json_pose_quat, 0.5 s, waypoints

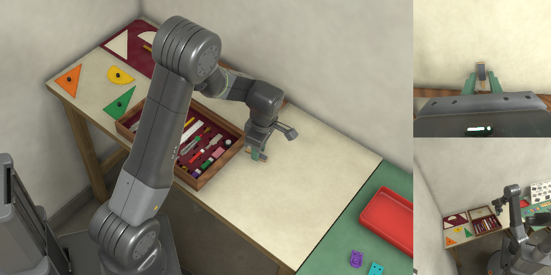R 461 230 22, 0 -1 -100, -71 -70 1, 30. Base. Camera 109 -518 1148, 16 59 -79, 97 -25 0
{"arm": {"position": [0.461, 0.230, 0.022], "rotation": [0.004, 0.922, -0.386, 0.001], "gripper": 0.030}, "base": [0.000, 0.000, 0.000]}

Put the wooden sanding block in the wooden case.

{"arm": {"position": [0.461, 0.230, 0.016], "rotation": [0.004, 0.923, -0.385, 0.001], "gripper": 0.000}}
